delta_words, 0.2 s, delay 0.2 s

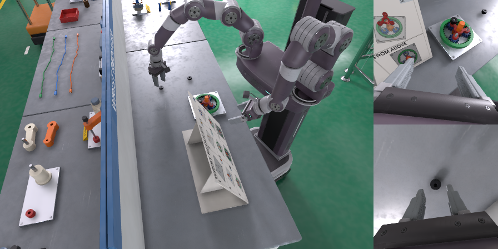R -194 921 1070, -1 100 0, -60 0 -80, 46. L 191 860 755, -61 71 36, 50 0 86, 90. Base. Camera 974, -3 77 63, 100 4 0

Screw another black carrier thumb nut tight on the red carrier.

R right 2 down 9 near 2 L right 0 B500500500
